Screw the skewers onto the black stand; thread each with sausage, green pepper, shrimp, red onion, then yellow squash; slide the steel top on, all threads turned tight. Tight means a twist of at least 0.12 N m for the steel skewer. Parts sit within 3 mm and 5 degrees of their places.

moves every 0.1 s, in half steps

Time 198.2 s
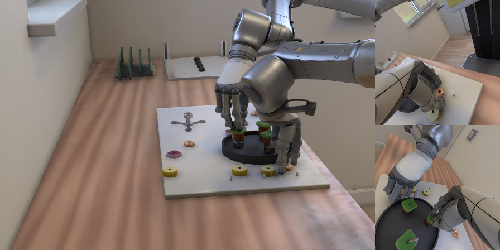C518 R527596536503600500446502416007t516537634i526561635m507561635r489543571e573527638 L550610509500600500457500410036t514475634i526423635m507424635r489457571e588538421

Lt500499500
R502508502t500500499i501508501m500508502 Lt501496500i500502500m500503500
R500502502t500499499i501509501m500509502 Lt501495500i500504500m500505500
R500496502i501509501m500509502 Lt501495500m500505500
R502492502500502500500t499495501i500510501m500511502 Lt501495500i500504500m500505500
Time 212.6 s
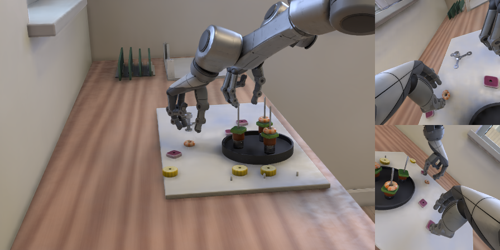C518 R535597583500600499403500476038t514524634i526577635m507578636r489544571e598528669 L498600549501600500576499435035t514475634i526423635m507424635r489457572e573520469

R495524526502514500500
R500510508
hold
hold
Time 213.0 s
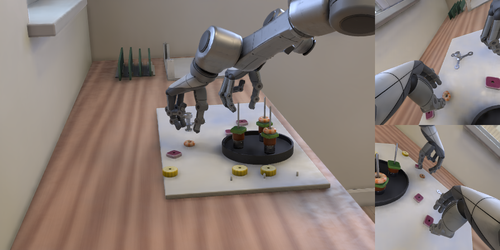C518 R534601587501600500402501482038t514524634i526577635m507578636r489544571e599530670 L497600549500600500576500435035t514475634i526423635m507424635r489457572e573520470

hold
hold
hold
R501496496 L503498495
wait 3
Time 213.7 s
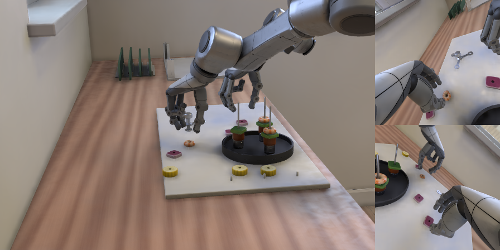C518 R534601586501600500402501482038t514524634i526577635m507578636r489544571e599530669 L497600548500600500576500435035t514475634i526423635m507424635r489457572e573520469

L504508499
L504520501500498500500
L504534501
L504540499
